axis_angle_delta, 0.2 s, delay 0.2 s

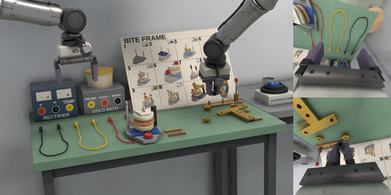R 77 -290 935, 33 -5 -94, 11 99 -1, 16. L -7 190 1053, 0 0 -100, 0 100 0, 94. Base. Camera -1326 369 1337, 93 -27 -26, -30 -95 -6

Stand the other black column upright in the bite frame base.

right position: -1.8 10.0 2.7; rotation: 0.12 0.99 0.02 24.6; gripper: 0.9
left position: 0.0 0.1 0.0
base: 0.0 0.0 0.0
